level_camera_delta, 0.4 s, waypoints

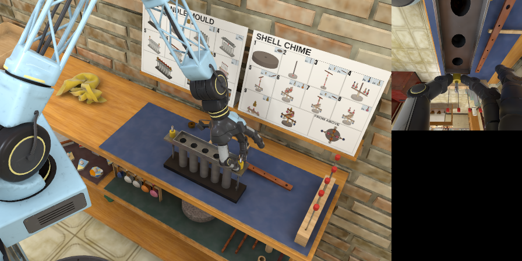R 148 903 792, 37 90 -22, 55 -2 84, 14, tips 0 -20 176, 30 95 177, 0 17 178, -30 94 176. Camera 1078, 1 70 72, 100 -1 0

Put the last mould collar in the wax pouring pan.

R501500500500500500554t500458508i500518489m500537505r500518490
